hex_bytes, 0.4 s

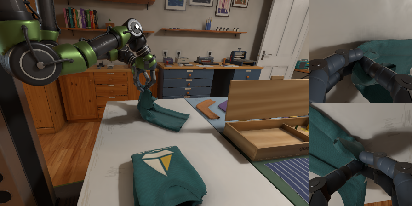R -43 195 655, -8 100 -2, -98 -8 -17, 0, tips 0 -6 143, 12 7 145, -12 7 145. L -51 248 854, 32 93 -16, 84 -36 -41, 0, tips 0 5 142, 12 -5 144, -12 -12 146. Base. Camera 362, 1 37 93, 100 -3 0

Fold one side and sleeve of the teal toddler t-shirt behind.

7E794F85D86280683AFFF8008008008008008008008008008217898067BC7F281AFFF800800800800800800800800800800800800
